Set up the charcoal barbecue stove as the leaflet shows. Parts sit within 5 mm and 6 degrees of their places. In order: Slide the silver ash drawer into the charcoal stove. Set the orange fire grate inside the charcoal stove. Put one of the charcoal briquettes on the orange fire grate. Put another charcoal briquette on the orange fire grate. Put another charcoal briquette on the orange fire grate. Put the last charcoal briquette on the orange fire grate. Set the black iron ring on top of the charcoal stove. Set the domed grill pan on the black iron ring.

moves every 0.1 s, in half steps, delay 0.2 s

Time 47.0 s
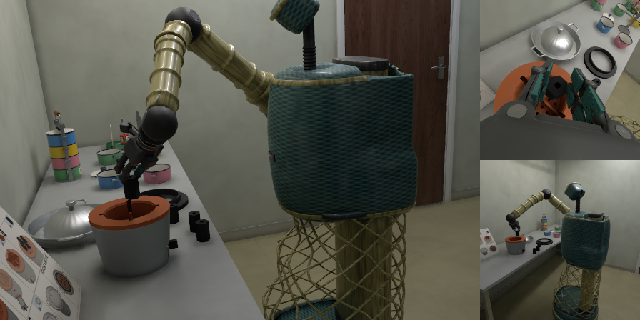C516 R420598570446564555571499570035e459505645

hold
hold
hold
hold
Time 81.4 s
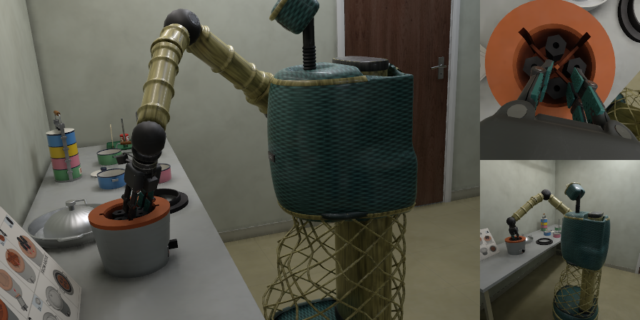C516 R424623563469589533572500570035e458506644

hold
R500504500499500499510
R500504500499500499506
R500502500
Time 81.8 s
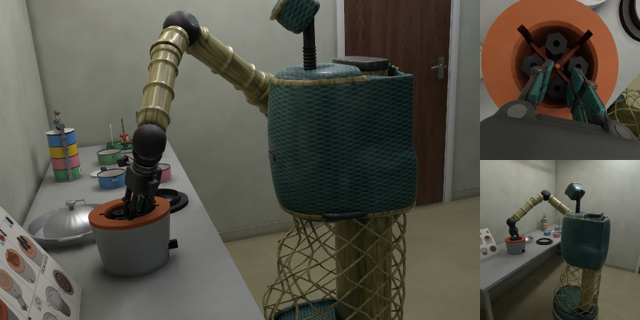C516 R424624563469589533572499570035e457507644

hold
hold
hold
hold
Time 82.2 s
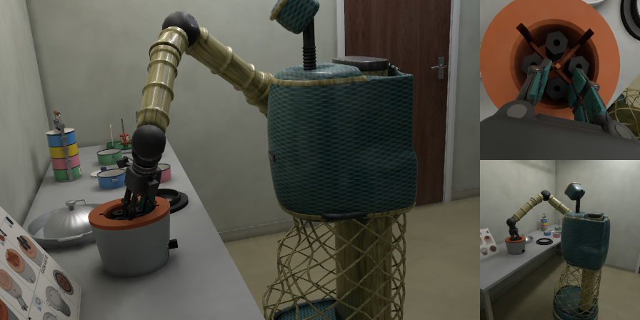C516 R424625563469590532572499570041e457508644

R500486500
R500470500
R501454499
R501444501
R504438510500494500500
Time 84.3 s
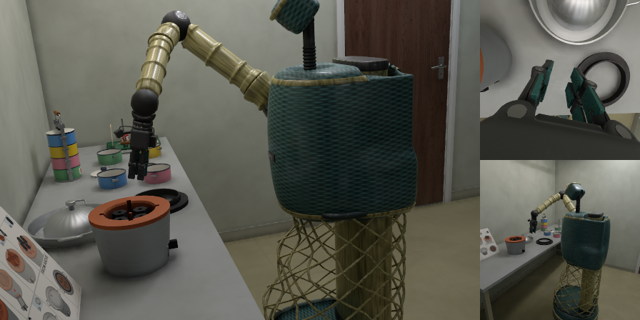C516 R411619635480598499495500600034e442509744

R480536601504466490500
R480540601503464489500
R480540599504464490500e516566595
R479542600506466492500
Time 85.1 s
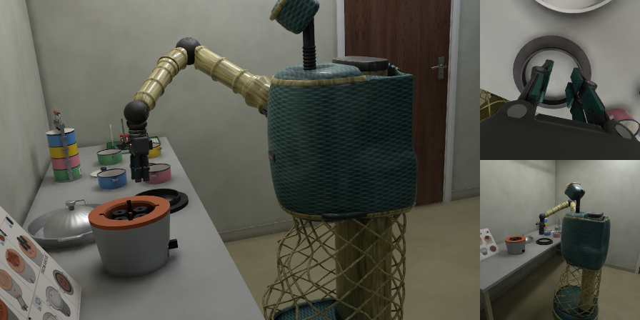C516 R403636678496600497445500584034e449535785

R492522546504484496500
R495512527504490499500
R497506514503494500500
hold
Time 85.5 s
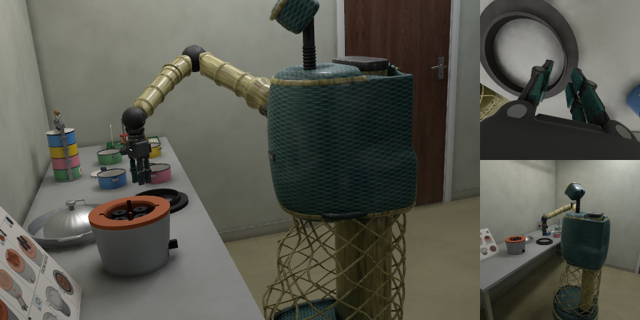C516 R400643692500600500433501574034e452540791

R500500500
hold
hold
hold
R500510497
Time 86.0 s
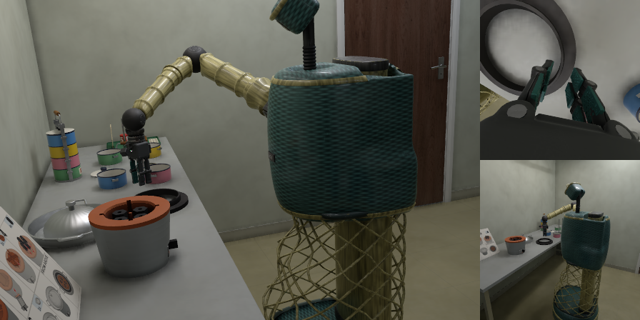C516 R400643693500600500431500573034e452540791

R500522497
R500540497
R501550499
R501550499
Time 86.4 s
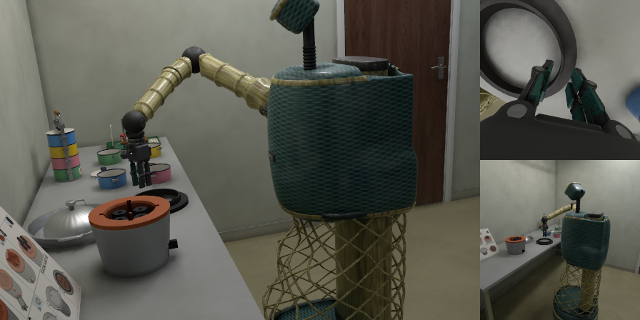C516 R400647693500600500431500573034e451541791

R500540500
R500526500
R501514499
R501506499
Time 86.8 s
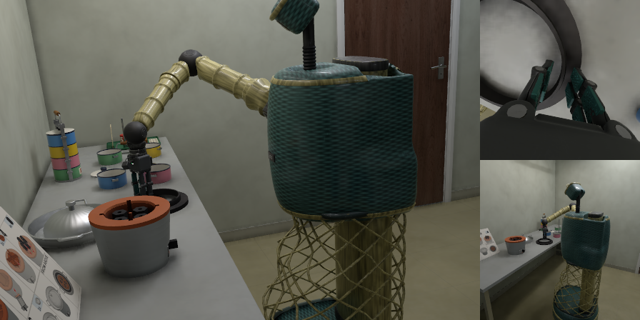C516 R400657693500600500431500573034e448544788

hold
hold
R501504499499500499465
hold
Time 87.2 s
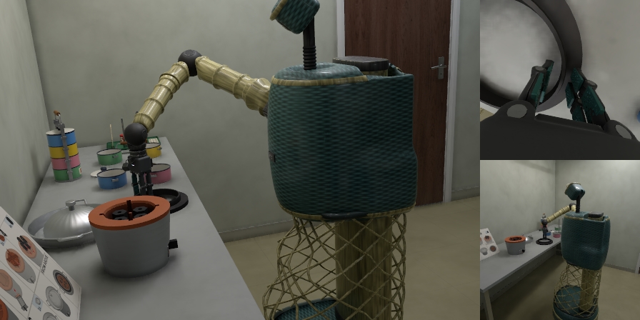C516 R400657693500600501431499573035e447544788

hold
hold
hold
hold
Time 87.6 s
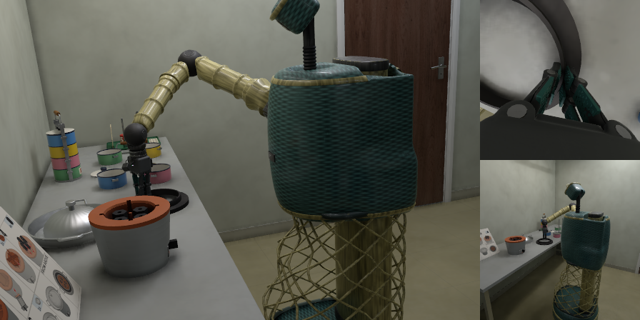C516 R400657692501600501431500573009e447544788

R501504501
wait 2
R501496501
R501488501
R500476500
R502466496
R502464490
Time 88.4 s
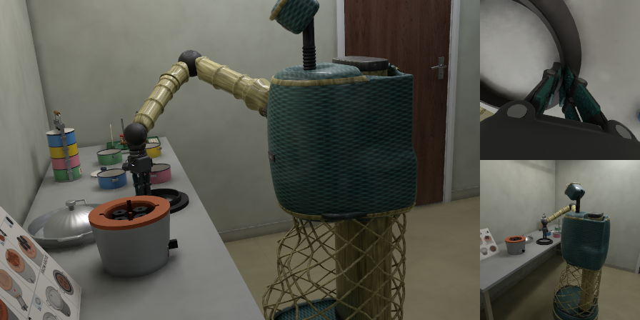C516 R400657693500600501431500573009e448544788

R502458487e507494504
R502454479499504499500
R505450468497506497500
R507442455497506497500
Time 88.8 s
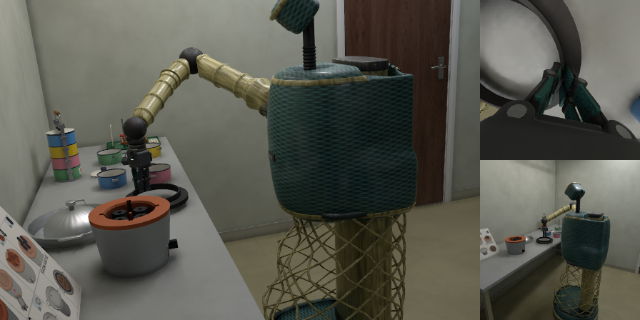C516 R400650691500600501431499573009e449542788

R507434449499506499500
R506430445499508499500
R507430444497508497500
R507430438497508497500
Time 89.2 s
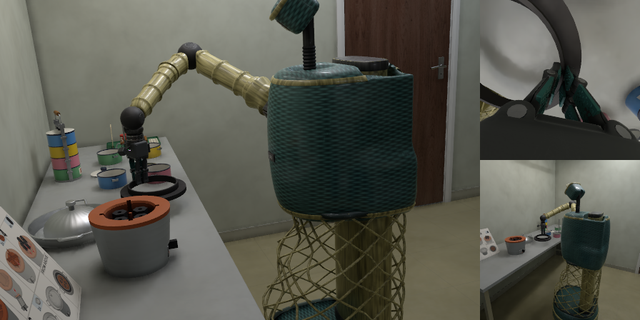C516 R401637682500600502436498577009e448532781

R510436435497508497500
R509440431497508500500
R509442428497508500500
R508446424496508498500
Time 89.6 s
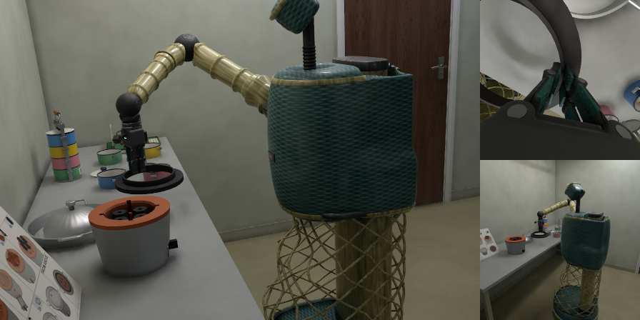C516 R402625670500600502440499580009e446526773

R511456421497508497500
R509466420499508499500
R509474417499508499500e478484433
R511482413496508498500e476490431
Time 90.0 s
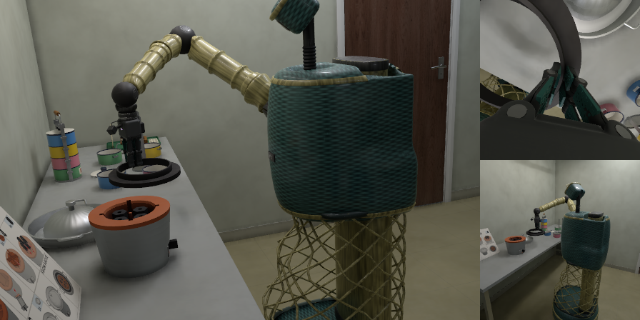C516 R404613652500600502447498585009e443515756

R511490413496508498500
R509494411496506498500
R511496410496506498500
R509496411496508498500
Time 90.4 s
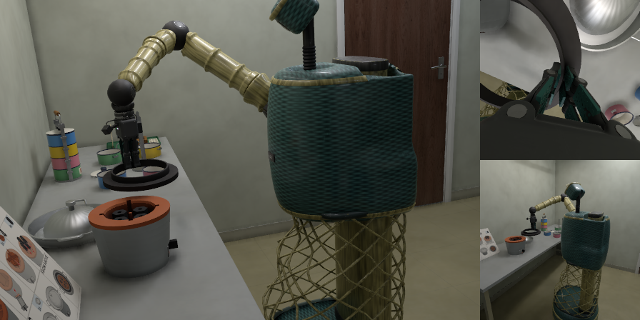C516 R406611636500600502452498588009e439512743

R511496413496508498500
R511496413496508498500
R509496411497506500500
R509496414497506500500
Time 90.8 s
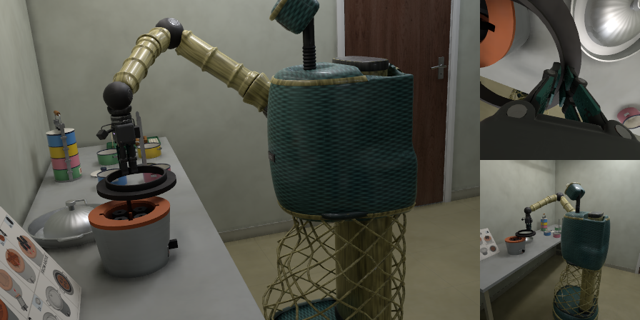C516 R408611617500600502457498590009e436510725

R509496417496506498500
R509496428496506498500
R507496441496506498500
R504496458
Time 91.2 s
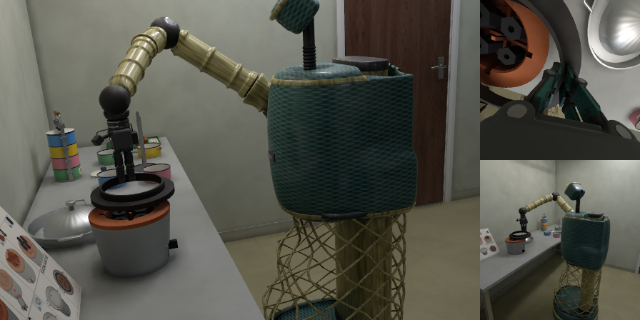C516 R410611598500600503462498593009e434510707

R504496472496502501500
R502496479
R502494479496502498500
hold
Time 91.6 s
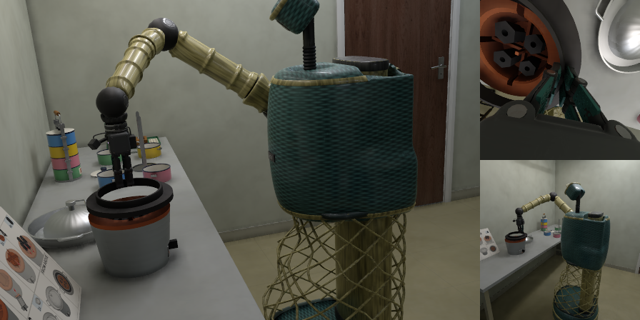C516 R411611588500600502465498594009e434510697

R502496496
R501496501496500498500
hold
R501496499496500498500
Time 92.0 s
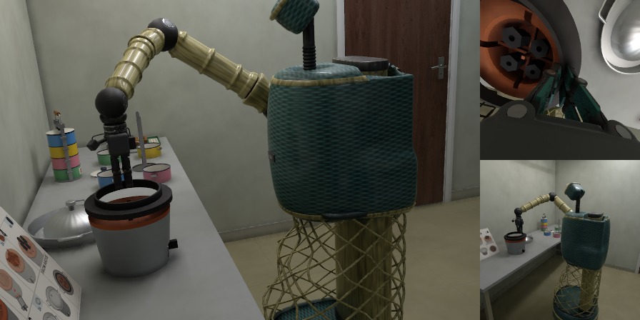C516 R411611585500600502466498594009e434511695

R501496499
R501496499496500498500
hold
R499496501
hold
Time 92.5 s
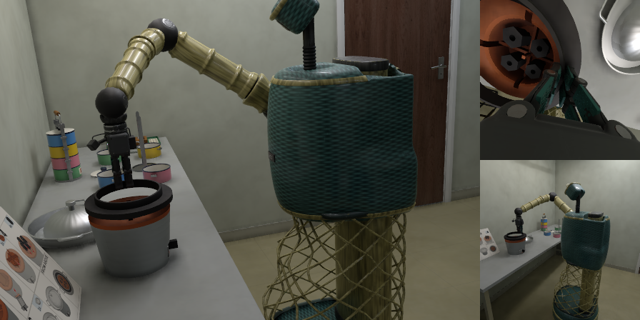C516 R411611585500600501466499594009e434511695

R500500500496500498500
R499510499493500498500
R497518500
R497522503494500497500
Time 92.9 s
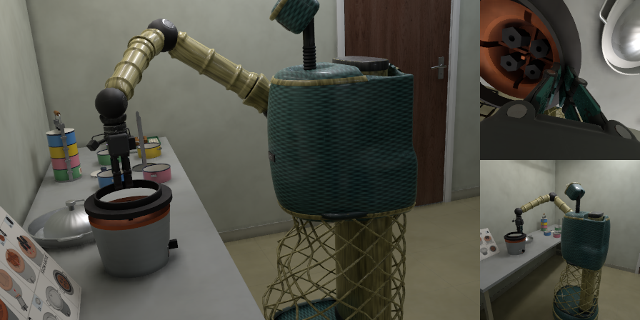C516 R411612585500600501466500594009e434511695

R499522501
R500522500
R501518499
R503512500
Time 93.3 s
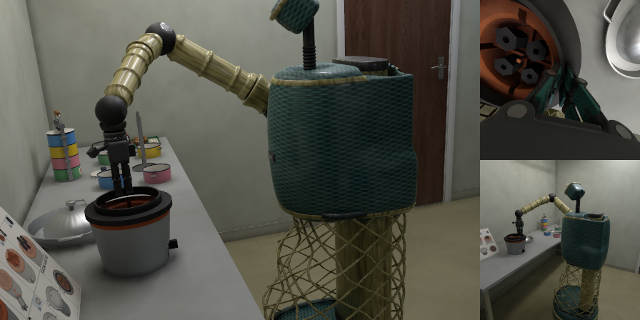C516 R410618586501600499466501594009e432515696

R501506501
hold
hold
R500502503501500499514
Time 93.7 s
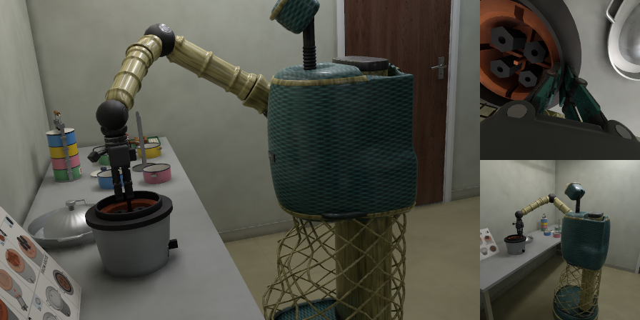C516 R410620585501600498466502594009e431515695

R500500503
hold
hold
hold
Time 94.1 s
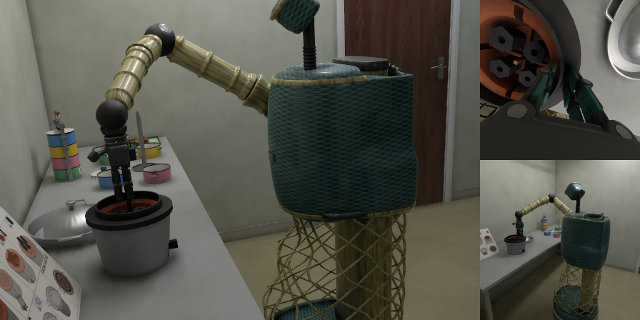C516 R410620586501600499466501594023e431515695

R501502499
hold
hold
R501486499
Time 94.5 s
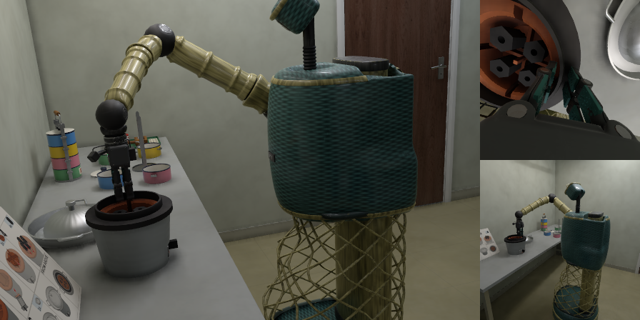C516 R410620586501600499466502594024e431515695

R501470499
R499448501499500501500
R493438510498500504539
R471444530497500514500
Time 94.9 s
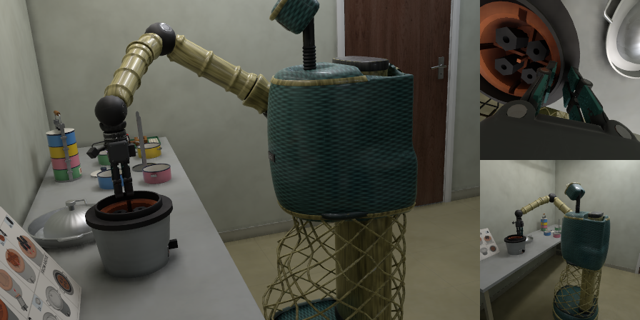C516 R410616586502600499466502594024e432514696

R448462552492500524500
R430478569489500532500
R424492577489500535500
R423502579488500536500
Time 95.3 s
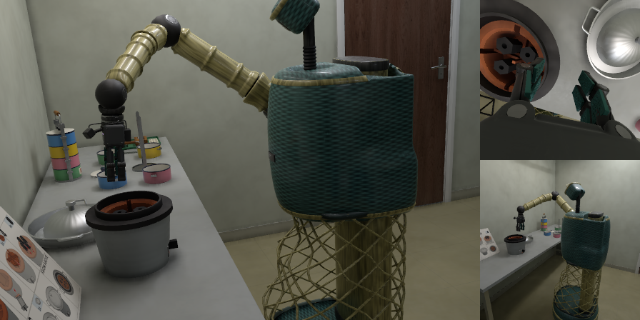C516 R402605593489599494466501594062e436508704

R422512577488500536500
R423524576489500538500
R423534576489500538500
R427542575488500539500
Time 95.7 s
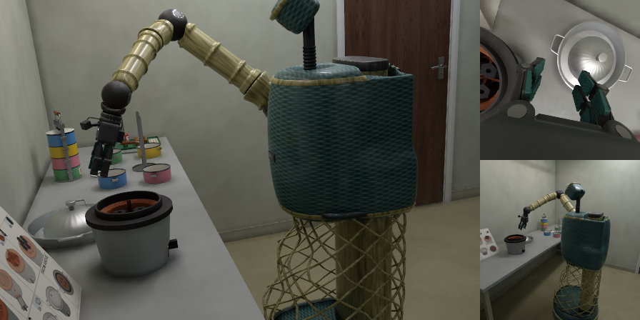C516 R383608612460590485466501594062e442502723

R430548572489502538500e504502527
R440548562491500534500e491520528
R451542550491500528500e476542542
R465532536492500521500e473546542
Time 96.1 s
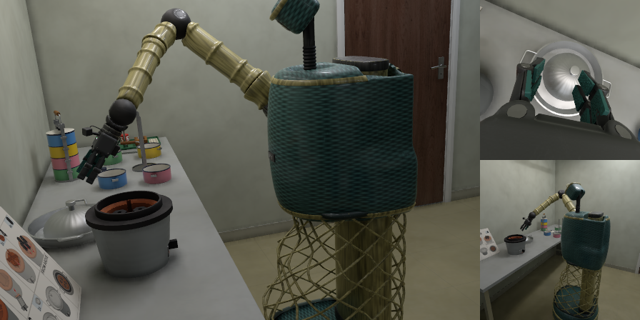C516 R370616626440577478466500594063e443502729

R475522523495500515500
R485516514497500511500
R490510510498500507500
R493506507
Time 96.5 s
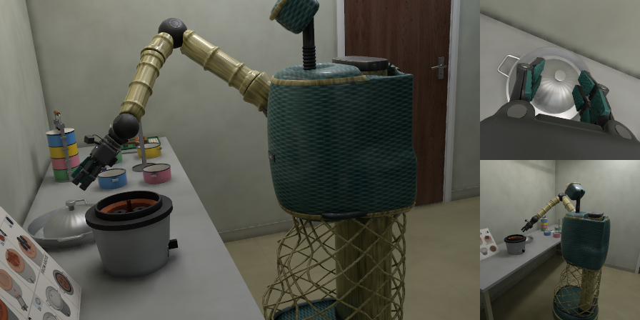C516 R363622633430566474465500594063e438512738

hold
R501500499
hold
hold
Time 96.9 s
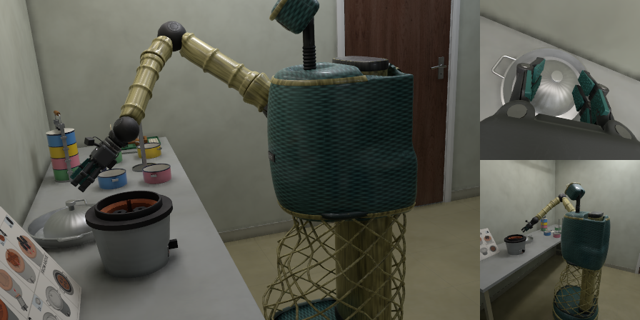C516 R362623634429565474465499594063e437513739

hold
hold
R492510497
R480520494
R468536489
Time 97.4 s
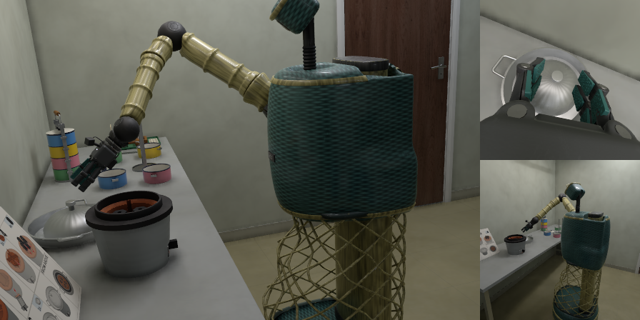C516 R362623634429565474465499594063e437513739

R461542485499500501500
R465542486
R471536489
R480524494
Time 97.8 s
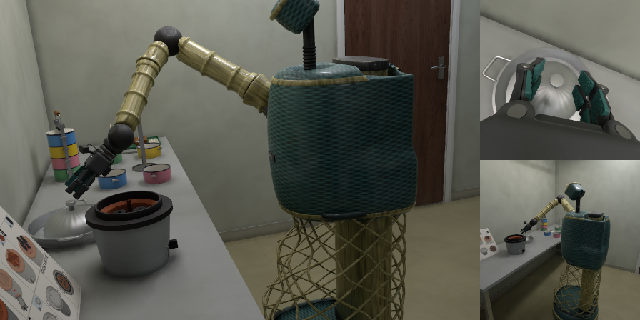C516 R356630632429565474465499594063e432519736

R490512496
R496504498
R499500499
hold
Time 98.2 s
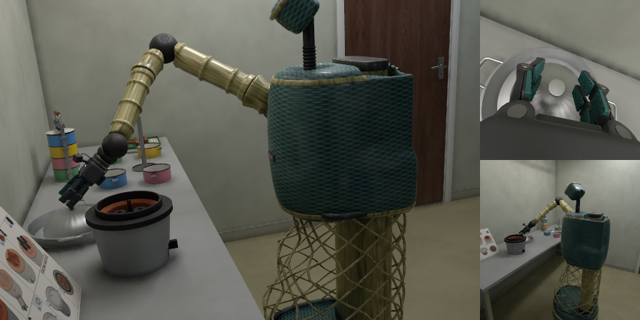C516 R351636630429565474465500594063e428524733

hold
R500500500500502500460
R500500500500502500460
R501498499500500500460
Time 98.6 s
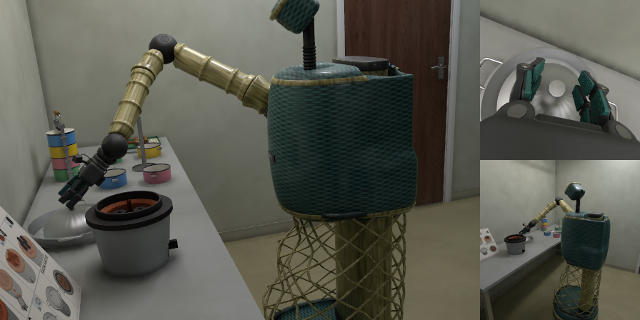C516 R351636630429565474465500594063e428525733

R501498499500498500460
R500498500500500500490
R500498500500500500490
R500498500500500500490
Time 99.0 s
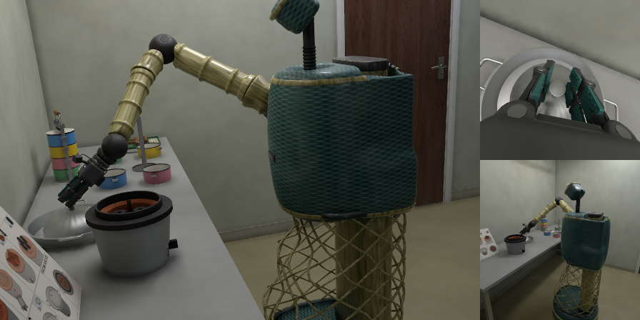C516 R351636630429565474466500594031e428525733

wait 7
R501496499
hold
hold
R503484500
R503468500
R504450496
R510436493e528452492
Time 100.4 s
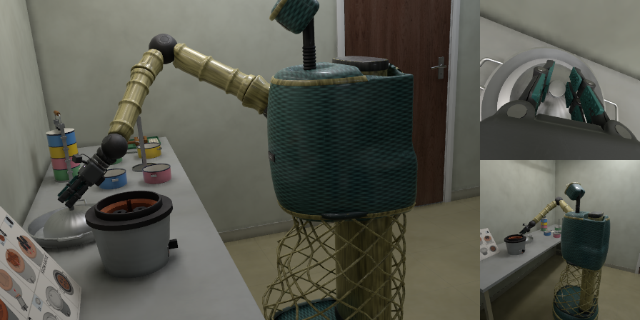C516 R351635630429565474466500594031e429524733

R516418485501500501500e537438487
R525406477e543434484
R533402468e547432480
R539402463
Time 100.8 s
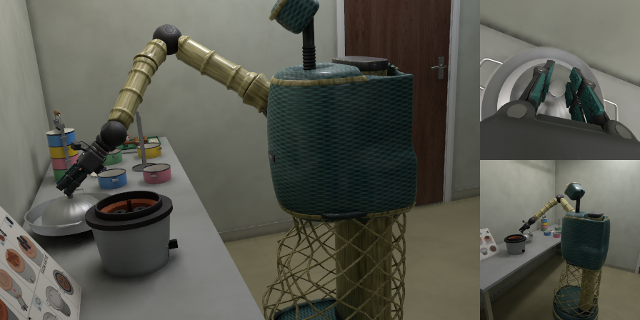C516 R353620628429565474466499594031e437511731

R545406457
R548412455500502500500
R554418446
R557424441
